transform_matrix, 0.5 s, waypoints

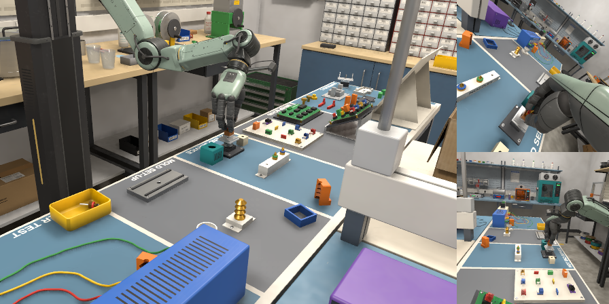R 666 -153 968, 0 -6 -100, -10 -99 6, 5, tips 19 42 148, 31 67 150, 8 66 149, -13 51 67. Camera 1037 -1266 1412, -29 86 -41, 94 34 6
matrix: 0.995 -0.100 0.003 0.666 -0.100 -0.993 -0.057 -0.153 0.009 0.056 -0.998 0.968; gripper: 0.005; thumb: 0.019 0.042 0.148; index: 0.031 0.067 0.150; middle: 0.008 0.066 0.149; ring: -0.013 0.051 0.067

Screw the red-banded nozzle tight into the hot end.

matrix: 0.983 -0.186 -0.010 0.667 -0.186 -0.981 -0.057 -0.154 0.000 0.057 -0.998 0.969; gripper: 0.014; thumb: 0.019 0.037 0.149; index: 0.031 0.073 0.150; middle: 0.008 0.071 0.149; ring: -0.013 0.051 0.068
